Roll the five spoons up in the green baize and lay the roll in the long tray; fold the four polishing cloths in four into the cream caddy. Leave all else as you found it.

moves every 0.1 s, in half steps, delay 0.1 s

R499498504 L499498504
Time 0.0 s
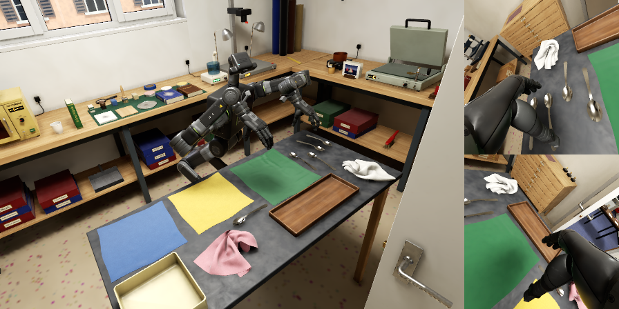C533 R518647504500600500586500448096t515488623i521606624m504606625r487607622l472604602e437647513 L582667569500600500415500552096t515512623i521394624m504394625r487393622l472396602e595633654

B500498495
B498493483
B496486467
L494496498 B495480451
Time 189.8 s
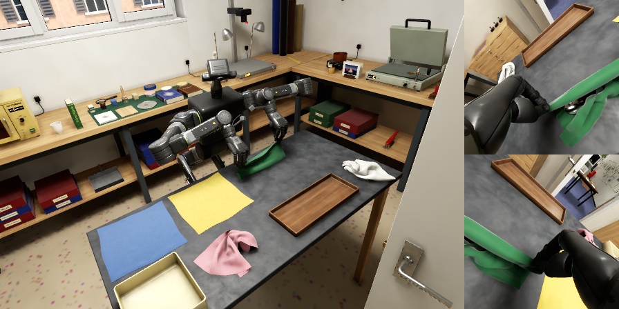C533 R499683519500600499560499420000t514545624i522548625m504553626r487547622l472549610e415650505 L544676558500600502441499581000t513452623i521453624m506448627r487453622l472451609e591636628

R487514523502498501500 L482520532
R488514521502496501500 L481520529502498501500
R489514519 L484522526502498501500
R489514517500498500500 L485522522
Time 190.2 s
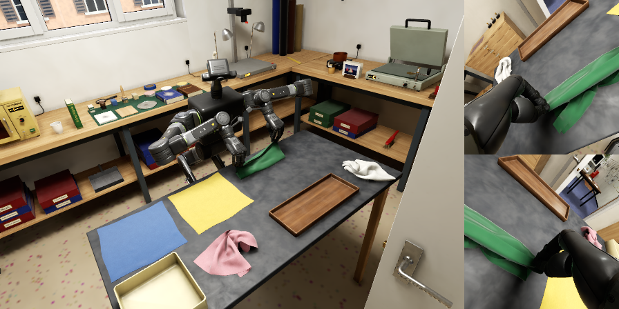C533 R497686524499600500561500421000t514545624i522548625m504553626r487547622l472549610e414652505 L541681564498600503441497580000t513452623i521453624m506448627r487453622l472451609e592638629

R490514515 L489522519502500501500
R492514514e496500500 L489522517
R493514512 L490522515
R494514511500498500500 L488522515
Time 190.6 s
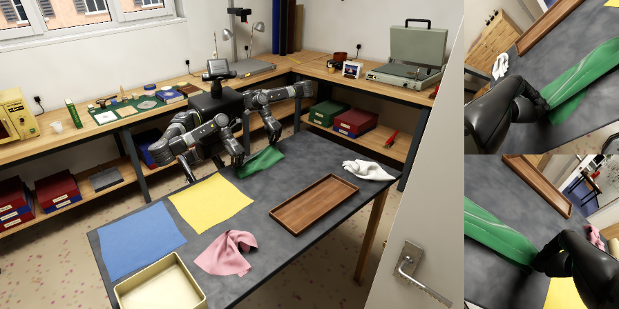C533 R495690527499600500562500421000t514545624i522548625m504553626r487547622l472549610e413653505 L539686568498600504441496580000t513452623i521453624m506448627r487453622l472451609e592640628

R494514511 L488522515502500501500
R494514511 L490522515
R494514511 L492522514
R494514511 L493522512e504504501
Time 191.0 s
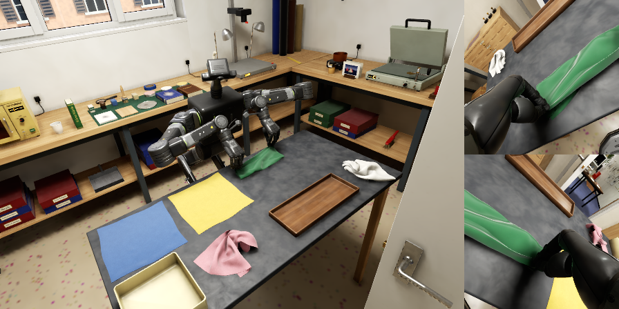C533 R494692528499600500563501422000t514545624i522548625m504553626r487547622l472549610e413654505 L537690570498600505441495580000t513452623i521453624m506448627r487453622l472451609e592641627

R495514509 L494522511499500502500e500508500
R495516507 L495522509
R499516504 L496520505
R499514504 L499516504
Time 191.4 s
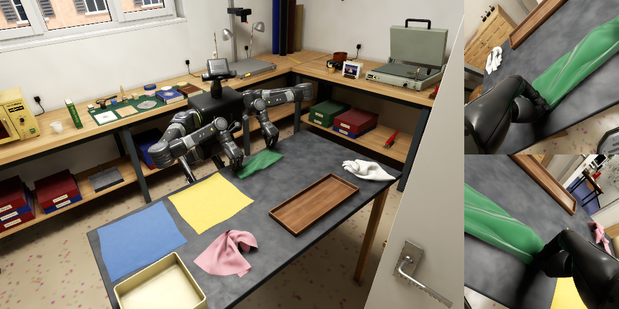C533 R493696529499600500563500422000t514545624i522548625m504553626r487547622l472549610e412656505 L536695572497600504441495580000t513452623i521453624m506448627r487453622l472451609e592643627

R499508504 L499512504
R497504501498498499500 L499506504
L499502502m499513493
hold
